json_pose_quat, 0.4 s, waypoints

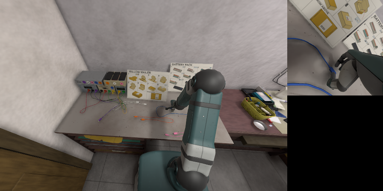R 554 -71 5, 0 -8 -100, 100 -5 0, 12, tips 18 28 106, 18 66 108, 7 44 74. Base. Camera 20 176 757, 68 3 -74, 4 -100 0
{"arm": {"position": [0.554, -0.071, 0.005], "rotation": [0.030, 0.725, 0.688, -0.030], "gripper": 0.012, "thumb": [0.018, 0.028, 0.106], "index": [0.018, 0.066, 0.108], "middle": [0.007, 0.044, 0.074]}, "base": [0.000, 0.000, 0.000]}

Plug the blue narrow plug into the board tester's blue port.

{"arm": {"position": [0.554, -0.072, -0.005], "rotation": [0.031, 0.725, 0.687, -0.030], "gripper": 0.004, "thumb": [0.018, 0.033, 0.106], "index": [0.019, 0.058, 0.108], "middle": [0.007, 0.044, 0.073]}}
